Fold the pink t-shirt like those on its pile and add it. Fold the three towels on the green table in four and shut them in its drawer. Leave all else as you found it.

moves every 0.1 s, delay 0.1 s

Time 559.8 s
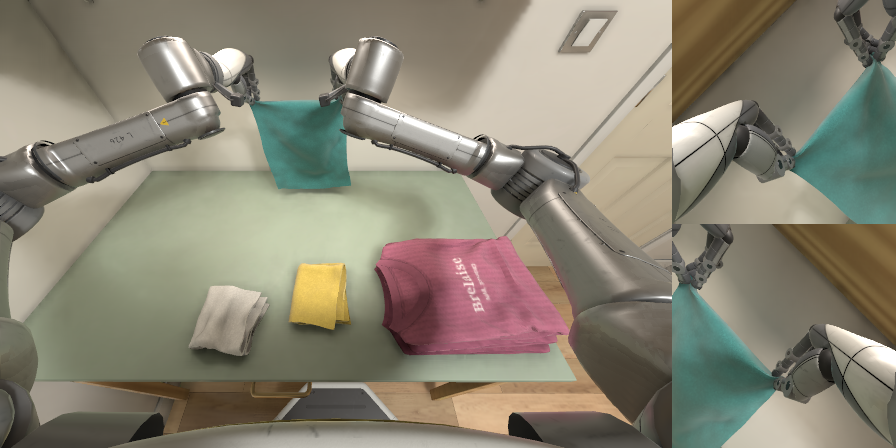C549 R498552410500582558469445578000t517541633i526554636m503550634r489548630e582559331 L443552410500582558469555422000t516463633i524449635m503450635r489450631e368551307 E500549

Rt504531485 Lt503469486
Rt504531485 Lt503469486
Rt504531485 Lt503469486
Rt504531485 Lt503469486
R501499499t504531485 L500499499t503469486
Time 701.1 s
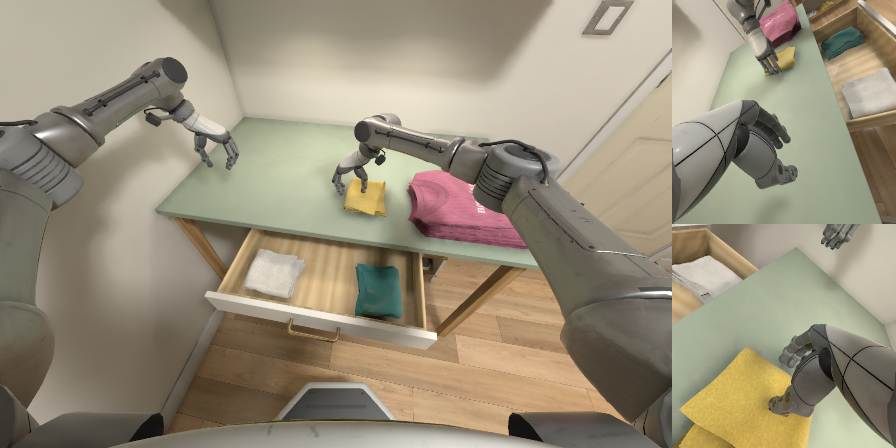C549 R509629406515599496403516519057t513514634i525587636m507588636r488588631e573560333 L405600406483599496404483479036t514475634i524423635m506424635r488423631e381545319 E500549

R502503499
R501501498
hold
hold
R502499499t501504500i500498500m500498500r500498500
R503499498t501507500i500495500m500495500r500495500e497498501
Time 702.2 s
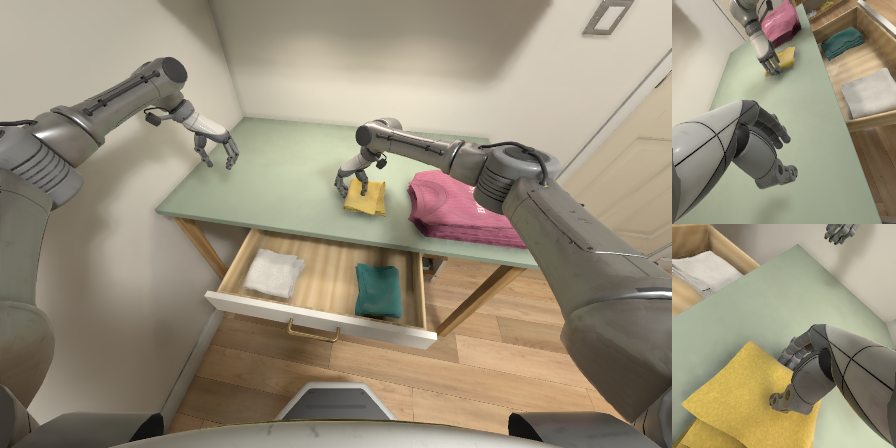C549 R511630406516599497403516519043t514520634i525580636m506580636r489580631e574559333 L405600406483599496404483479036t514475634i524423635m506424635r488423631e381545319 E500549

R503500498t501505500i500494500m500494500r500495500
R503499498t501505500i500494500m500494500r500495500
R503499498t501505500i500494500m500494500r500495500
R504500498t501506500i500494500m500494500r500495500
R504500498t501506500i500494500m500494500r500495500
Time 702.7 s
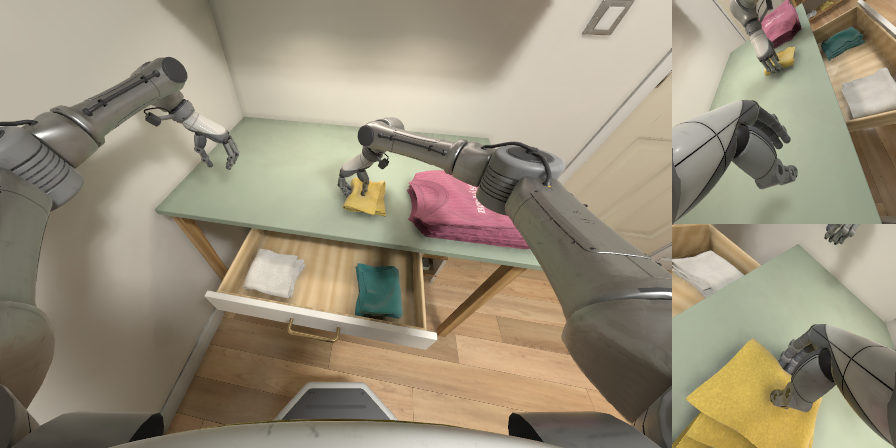C549 R512630406516599497403516519031t514525635i525572636m506572636r489574631e575559333 L405600406483599496404483479036t514475634i524423635m506424635r488423631e381545319 E500549

R504500498t501507500i500494500m500494500r500495500
R504500498t501507499i500493499m500494499r500495500
R504501498t501508499i500493499m500494499r500495500
R504501497t501508499i499493499m500494499r500495500
R504500497m500495500r500495500
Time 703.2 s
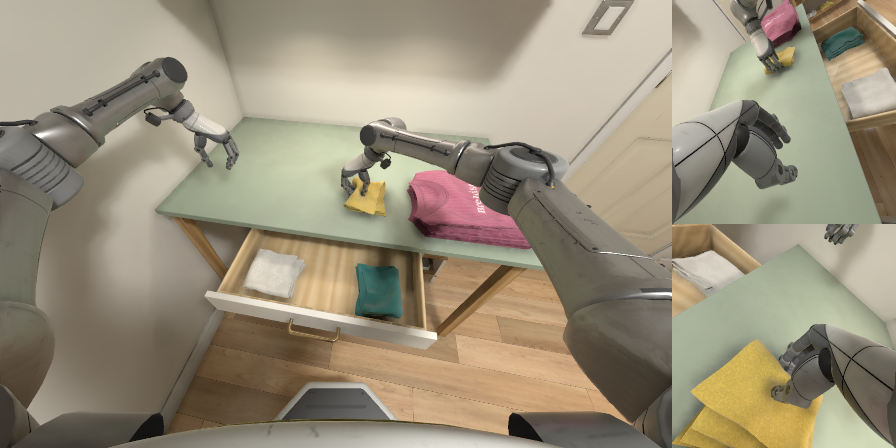C549 R513630406515599497403516519016t515530635i526563636m507564635r489565631e577559333 L405600406483599496404483479036t514475634i524423635m506424635r488423631e381545319 E500549

R504501498t500502500i499494500m500495500r500495500
R504501498i500494499m500494499r500495500
R505501498i500493499m500493499r500495500
Ri500495499m500493499r500495500
Rt501503499i499498499m500495499r500495500
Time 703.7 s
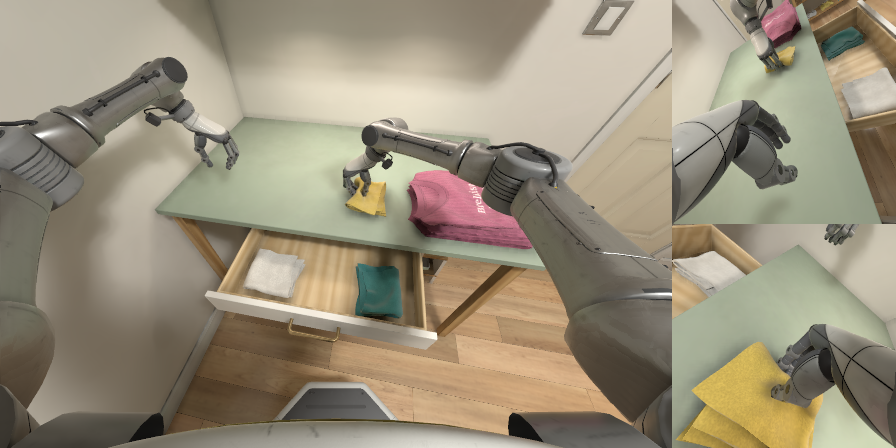C549 R514630406515599497403516519013t515530635i526559636m507560636r489559631e578559333 L405600406483599496404483479036t514475634i524423635m506424635r488423631e382545319 E500549

Rt502520495i498491497m499494497r500494500
Rt504533489i496484493m499491495
Rt505542483i495478490m499488493
Rt505540483
Rt505539483
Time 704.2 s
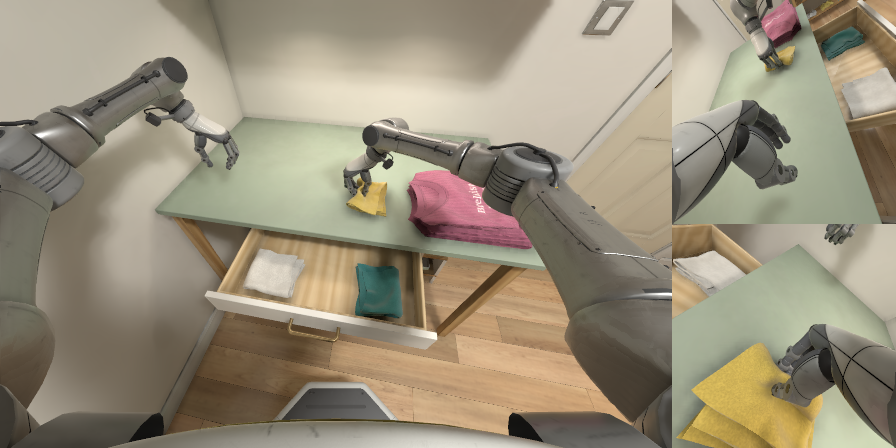C549 R515630406515599497403516519008t516533635i525557636m508558636r489553632e578559333 L405600406483599496404483479036t514475634i524423635m506424635r488423631e381545319 E500549

Rt505539483i495479490
Rt505539483i495478490m498487493
R502498498t505539483
R502494498t505539483m497486493
R502489498t505539483i495477490
R502484498t505539482
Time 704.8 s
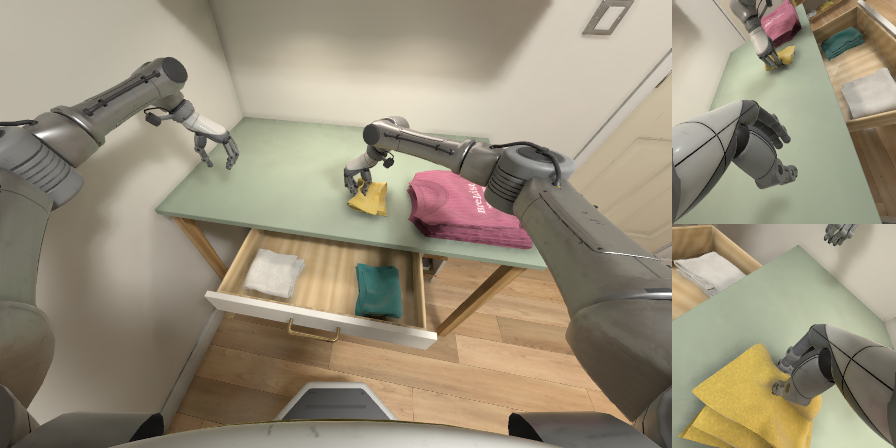C549 R515629405515599497403516519007t516534635i525557636m506559636r489553632e579559332 L405600406483599496404483479036t514475634i524423635m506424635r488423631e381545319 E500549

R503481498t505539482
R504480498t505540482
R504480498t505540482
R505481497t505540482m501486493
R507482497t505540482i494477489e504490499
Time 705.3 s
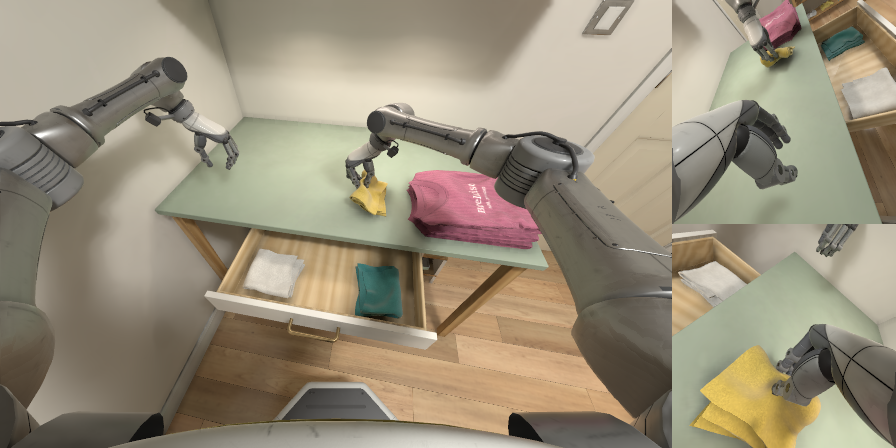C549 R517618405515599497403516519007t516534635i526556636m505557636r489552632e583553332 L405600406483599496404483479036t514475634i524423635m506424635r488423631e381545319 E500549

R508481496t505540482e504490500
R508481496t505540482e504489500
R508482496t505540482
R508482496t505540482
R508481497500500501500t505540482
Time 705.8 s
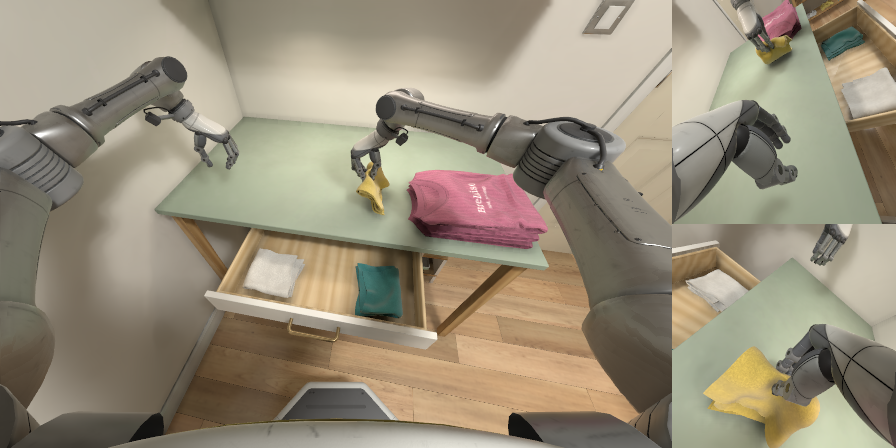C549 R520609403515599497403515519006t516534635i526556636m505557636r489552632e587547331 L405600406483599496404483479036t514475634i524423635m506424635r488423631e381545319 E500549

R508483496t505540482
R508486496500500501500t505540482
R505490497t505540482
R504493498t505540482
R503495498t505540482
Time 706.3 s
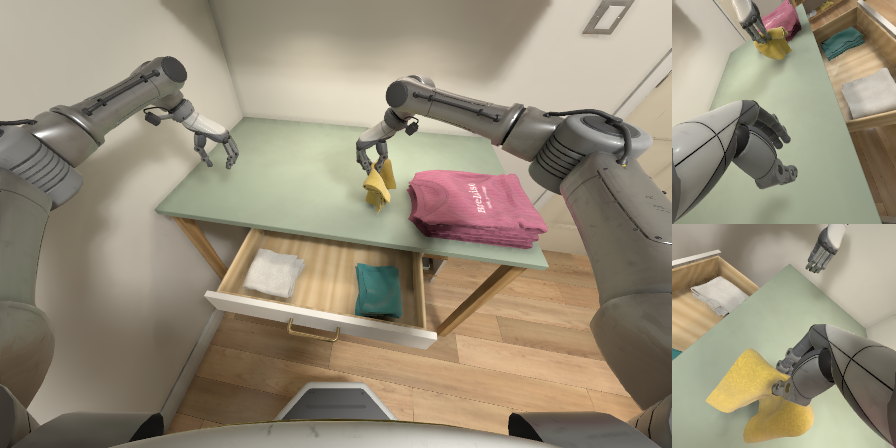C549 R523603403514599497403514519006t516534635i526556636m505557636r489552632e591544330 L405600406483599496404483479036t514475634i524423635m506424635r488423631e381545319 E500549

Rt505540482
Rt505540482
Rt505540482
Rt505540482
Rt505540482
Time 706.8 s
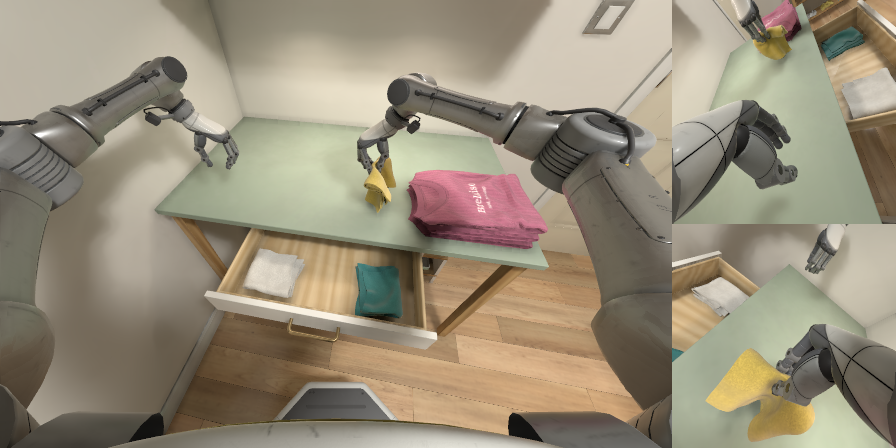C549 R524602402514599497403514519006t516534635i526556636m505557636r489552632e591544330 L405600406483599496404483479036t514475634i524423635m506424635r488423631e381545319 E500549

Rt505540482
Rt505540482
Rt505540482
Rt505540482
Rt505540482
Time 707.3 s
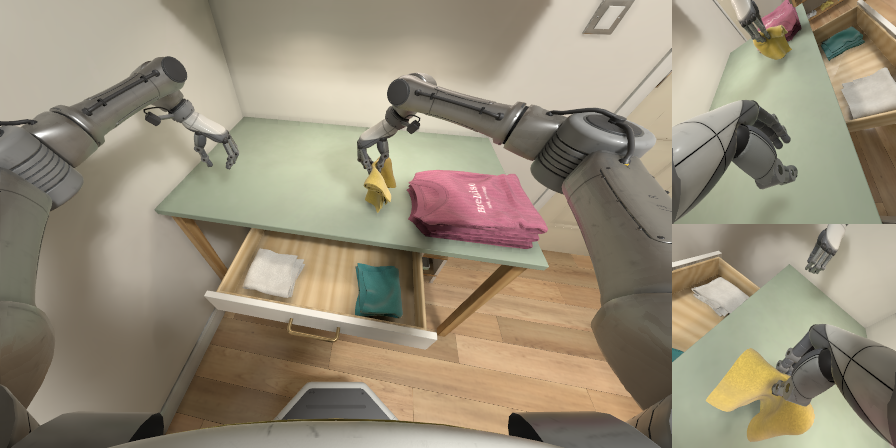C549 R524602402514599497403514519006t516534635i526556636m505557636r489552632e591544330 L405600406483599496404483479036t514475634i524423635m506424635r488423631e381545319 E500549

Rt505540482
Rt505540482
Rt505540482
Rt505540482
Rt505540482
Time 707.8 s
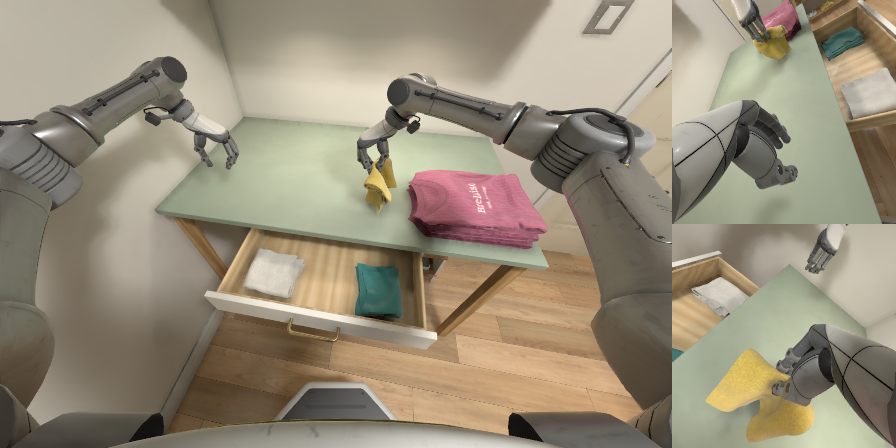C549 R524602402514599497403514519006t516534635i526556636m505557636r489552632e591544330 L405600406483599496404483479036t514475634i524423635m506424635r488423631e381545319 E500549

R500496495t505540482
R501491491t505540482
R501486486t505540482
R501483481t505540482
R501485478t505540482
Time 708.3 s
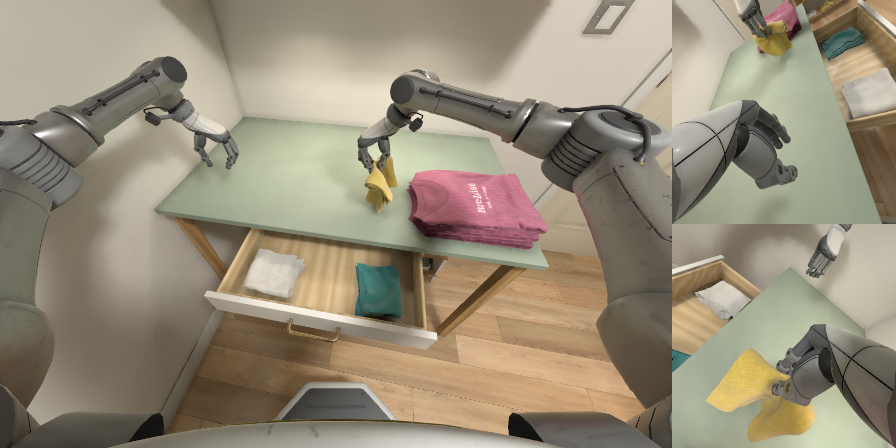C549 R524599398514599497403514519006t516534635i526556636m505557636r489552632e594542328 L405600406483599496404483479036t514475634i524423635m506424635r488423631e381545319 E500549

R501490476t505540482
R500495474t505540482e513495493
R500497472t505540482e515495491
R500497471t505540482e514498492
R499497471t505540482e512498492
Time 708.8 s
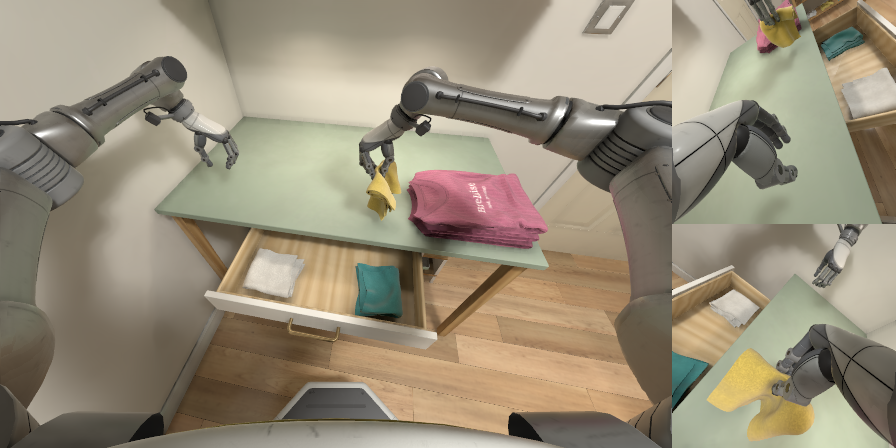C549 R523596385514599498403514519007t516534635i526556636m505558636r489552632e603539323 L405601406483599496404483479036t514475634i524423635m506424635r488423631e381545319 E500549

R498499470t505540482e513499491
R498499469t505540482e511499492
R498497470t505540482e511496492
R499500469t505540482
R499497470t505540482
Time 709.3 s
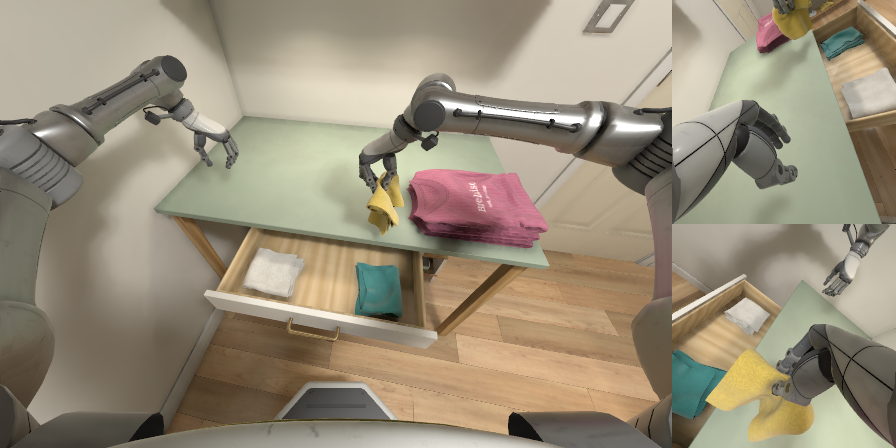C549 R522595369514599498403514519007t516534635i526556636m505558636r489552632e613537317 L405600406483599496404483479036t514475634i524423635m506424635r488423631e381545319 E500549

R498500469t505540482
R498499469t505540482
R498500469t505540482
R498501467t505540482
R497503466t505540482
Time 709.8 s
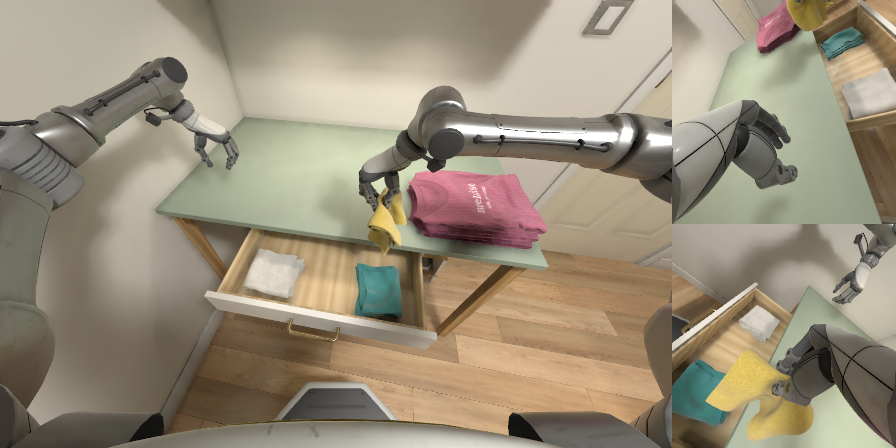C549 R521595352514599497403514519007t516534635i526556636m505558636r489552632e618536313 L405600406483599496404483479036t514475634i524423635m506424635r488423631e381545319 E500549

R498504466t505540482
R497505466500499499500t505540482
R498506470t505540482
R498508474499500499500t505540482e503501498
R499510480t505540482e502504499
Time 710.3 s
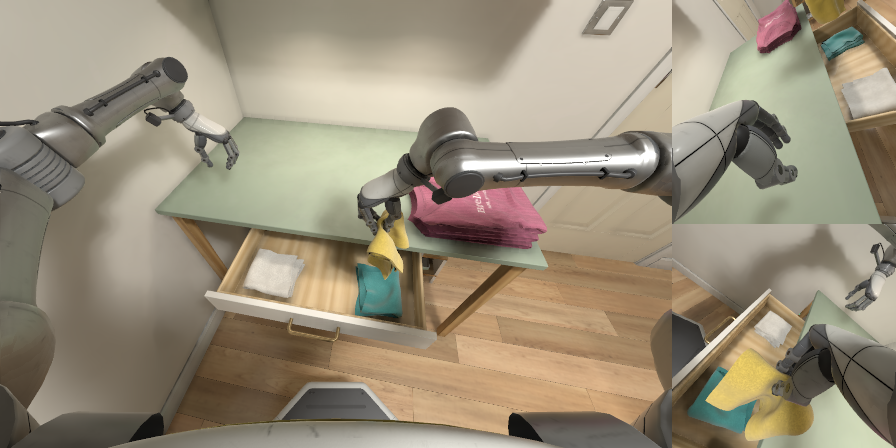C549 R520598338515599498403515519007t516534635i526556636m505557636r489552632e621538310 L405600406483599496404483479036t514475634i524423635m506424635r488423631e381545319 E500549

R500512486t505540482
R502519490t505540482
R503527493t505540482
R503530495t505540482
R502531497t505540482
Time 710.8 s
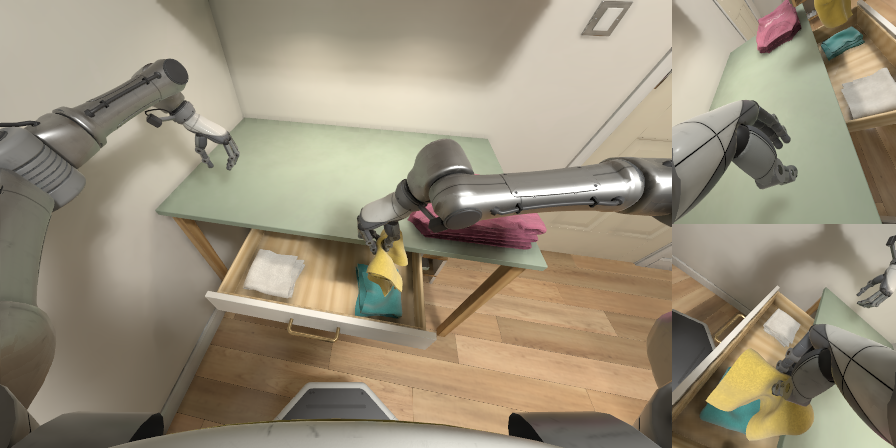C549 R521610332515599497403516519007t516534635i526556636m505557636r489552632e622546309 L405601406483599496404483479036t514475634i524423635m506424635r488423631e381545319 E500549

R500530498t505540482
R498529499t505540482
R496527500t505540482
R493526500t505540482
R489524500t505540482
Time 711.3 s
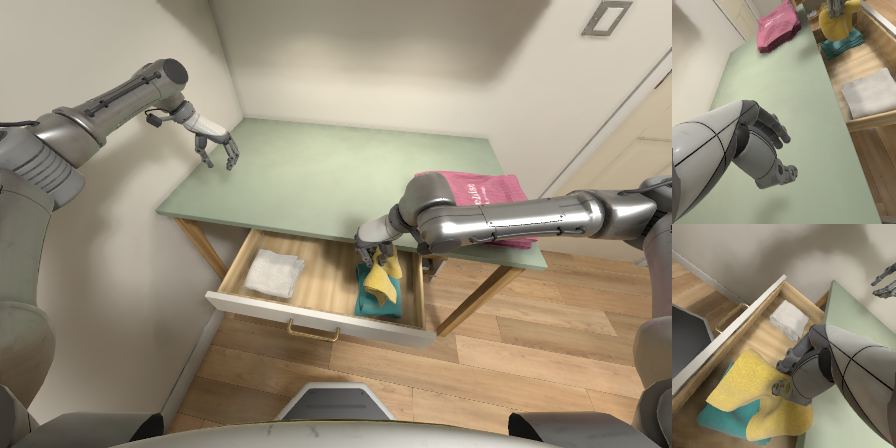C549 R519626332515599497403516519006t516534635i526556636m505557636r489552632e620558309 L405601406483599496404483479036t514475634i524423635m506424635r488423631e381545319 E500549

R485521502t505540482
R481520503t505540482
R479519503t505540482
R478518502t505540482
R479518502t505540482
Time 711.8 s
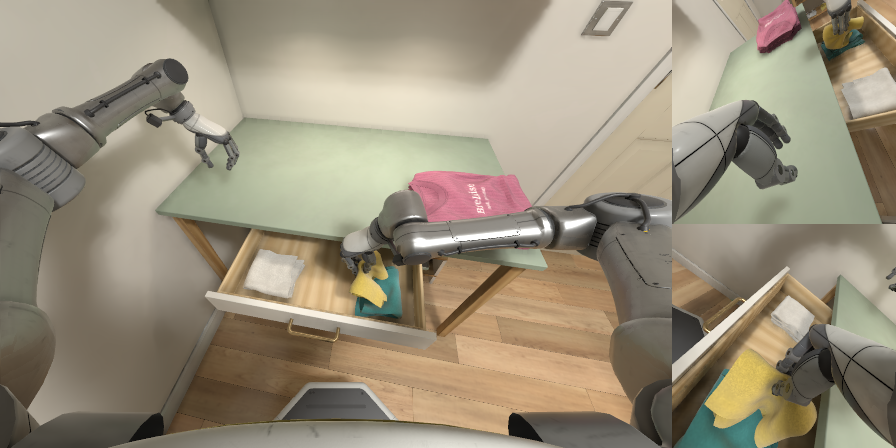C549 R509637334516599496403516519006t516534635i526556636m505557636r489552632e611570314 L405601406483599496404483479036t514475634i524423635m506424635r488423631e382545319 E500549

R479518503t505540482
R478517503t505540482e478515510
R478516504t505540482
R479516504501500501500t505540482
R481515503t505540482
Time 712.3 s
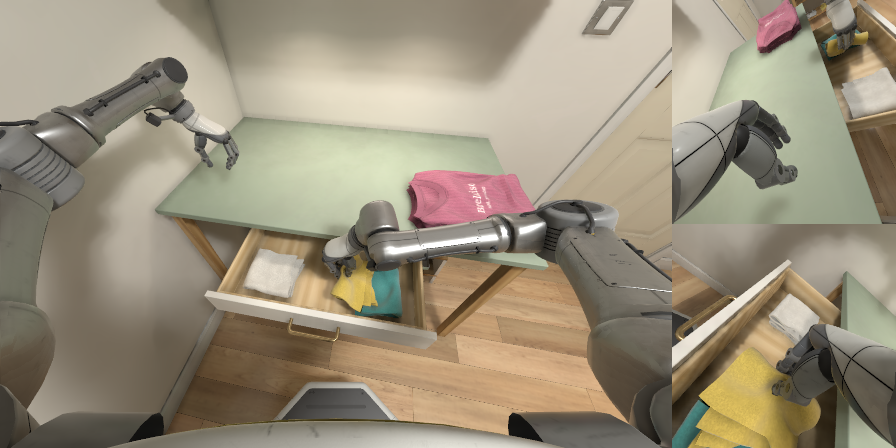C549 R498645336516599497403516519006t516534635i526556636m505557636r489552632e602576318 L405600406483599496404483479036t514475634i524423635m506424635r488423631e382545319 E500549

R483513502t505540482
R487509502501500502500t505540482
R491506502t505540482
R496503501t505540482
Rt505540482
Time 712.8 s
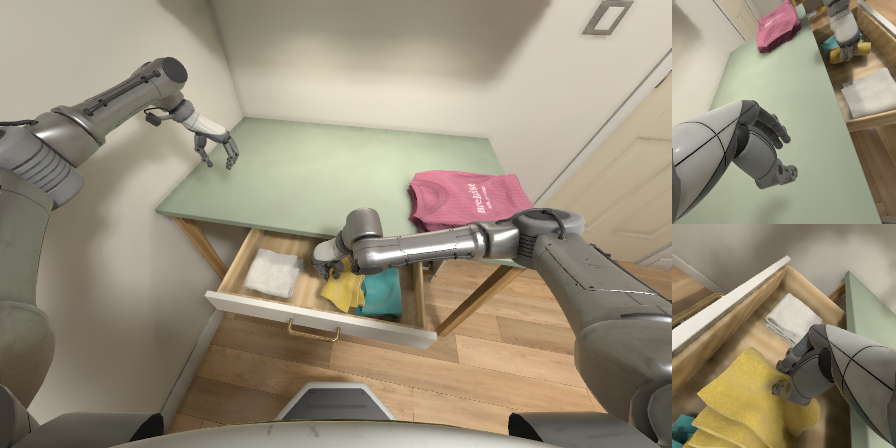C549 R491651338514599497403514519006t516534635i526556636m505558636r489552632e594582319 L405600406483599496404483479036t514475634i524423635m506424635r488423631e382545319 E500549

Rt505540482
Rt505540482
Rt505540482
Rt505540482
R499501499t505540482
R496503500t505540482
R493505502500499501500t505540482
R491506503501499502500t505540482
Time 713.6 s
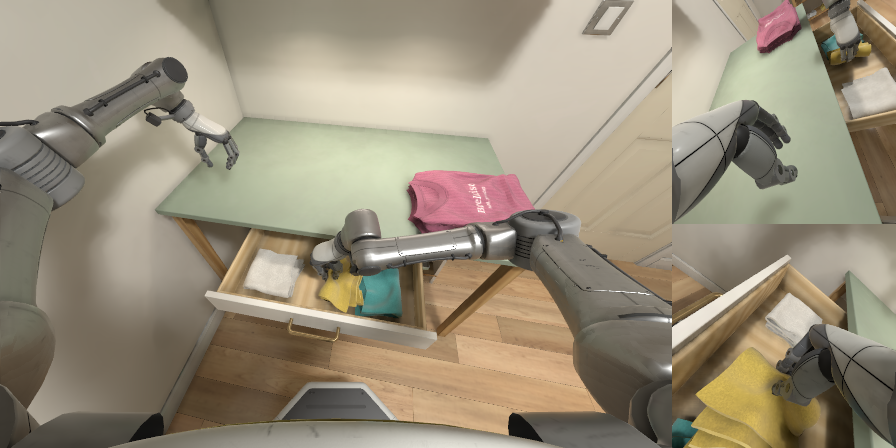C549 R490652338513599497403514519006t516534635i526556636m505558636r489552632e592584319 L405600406483599496404483479036t514475634i524423635m506424635r488423631e382545319 E500549

R490507503501500503500t505540482
R488507502501500504500t505540482
R489507503501500504500t505540482
R490506502501500504500t505540482
R493504501501500503500t505540482
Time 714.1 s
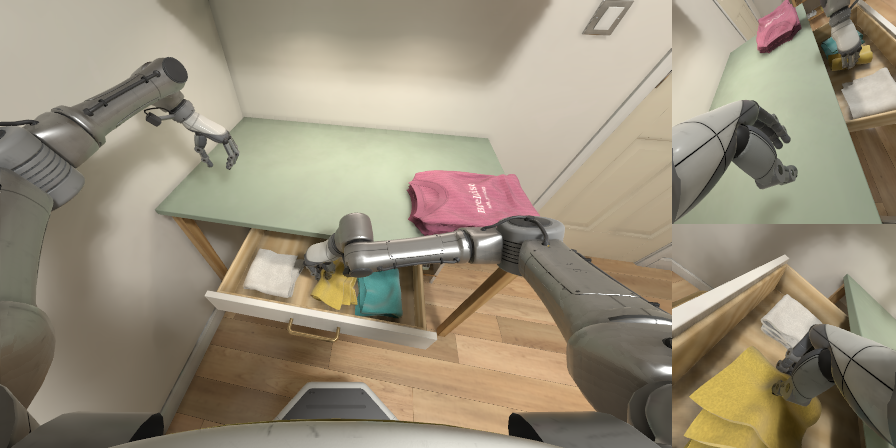C549 R483656340508600498402508519006t516534635i526556636m505558637r489552632e589588318 L405600406483599496404483479036t514475634i524423635m506424635r488423631e382545319 E500549

R495502501501500502500t505540482
Rt505540483
R499500499500500501500t505540483
Rt505540482
R501500499t505540482
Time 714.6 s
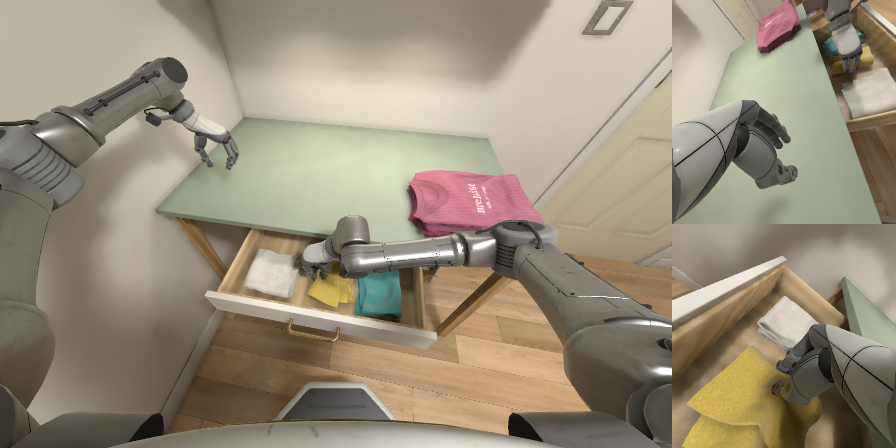C549 R481657340506600499402506519006t516535635i526557636m505558637r489552632e588590318 L405600406483599496404483479036t514475634i524423635m506424635r488423631e382545319 E500549

Rt505540482
Rt505540483
Rt503530488i496486494m501493495r500506500
Rt500507497i499505499m502509499r500514501
Rt498489499i499519500m501523500r500524501
Rt498485499i500521498m500519499r500523499
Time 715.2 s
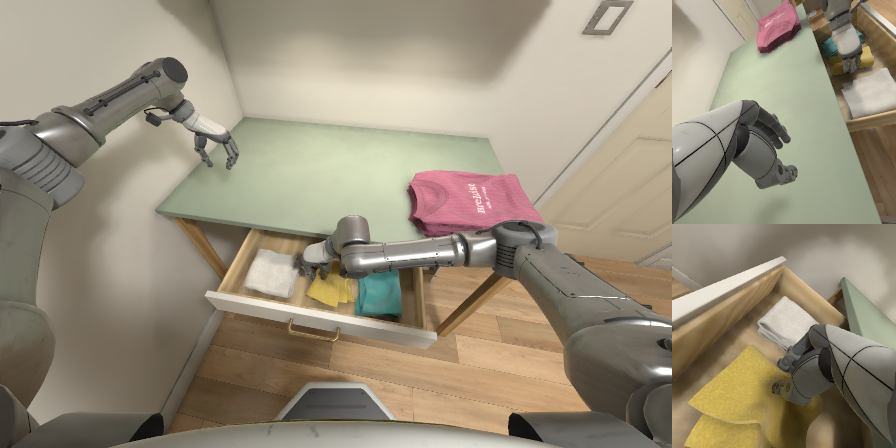C549 R481657340506600499402506519015t516535634i525565637m507568636r489566633e588590318 L405600406483599496404483479036t514475634i524423635m506424635r488423631e382545319 E500549

Rt497482500i499520498m500515499
Rt498487500i499510499m500504499
Rt499491500i500502500
Rr500501500
hold
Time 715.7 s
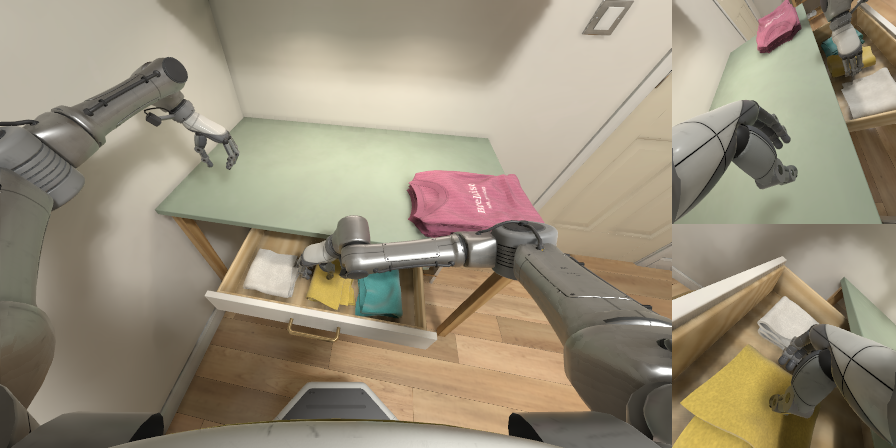C549 R481657340505600499402505519049t513516634i525582635m507581635r489581631e588590318 L405600406483599496404483479036t514475634i524423635m506424635r488423631e382545319 E500549

R501499499t500499500i500499500
R502499499t500501500
Rt500502500
R502498499t500503500
Rt500503501
R502499499t500503501
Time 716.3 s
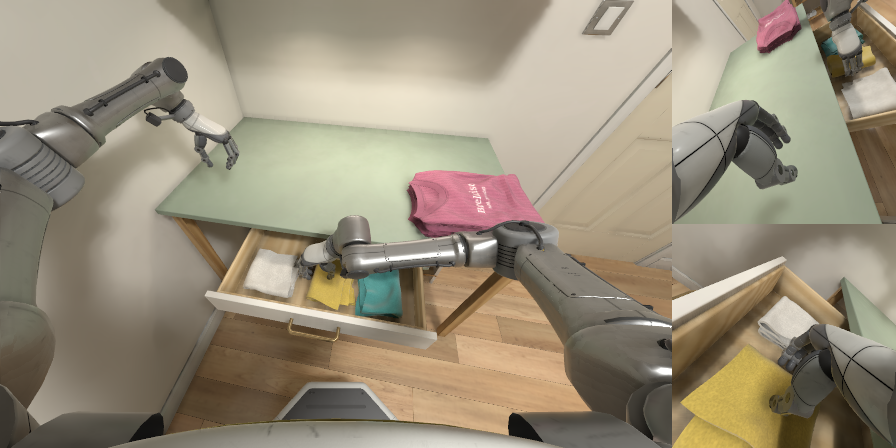C549 R482657340505600499402506519047t513518634i525581635m507581635r489581631e588589318 L405600406483599496404483479036t514475634i524423635m506424635r488423631e382545319 E500549

R502499499t500503500
R502499499
R502499499t500502500
R502499499500500501500
R502498499
